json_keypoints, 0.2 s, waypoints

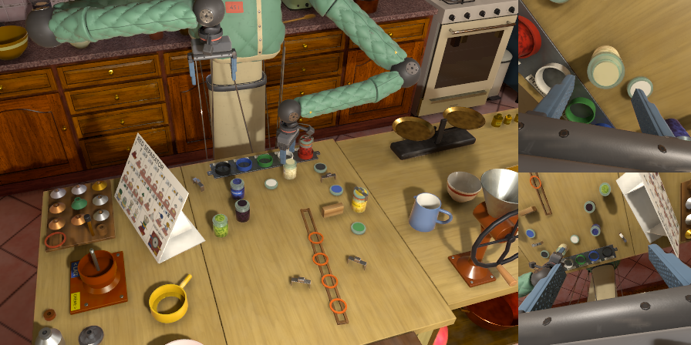R 614 -192 577, 0 0 -100, 0 -100 0, 110. L 454 98 107, 0 0 -100, 78 -63 0, 76. Base. Camera 1899 -335 1297, -74 16 -65, 22 98 0
{"right": {"points": [613.9, -192.1, 697.5, 613.5, -127.2, 577.4, 613.5, -257.2, 577.5]}, "left": {"points": [454.0, 97.4, 226.7, 491.0, 67.3, 106.5, 416.3, 128.0, 106.9]}, "base": [0.0, 0.0, 0.000]}

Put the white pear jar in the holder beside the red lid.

{"right": {"points": [613.3, -192.2, 697.8, 612.9, -127.4, 577.7, 612.9, -257.4, 577.9]}, "left": {"points": [459.4, 105.0, 214.5, 499.8, 79.9, 94.3, 417.9, 130.6, 94.7]}}
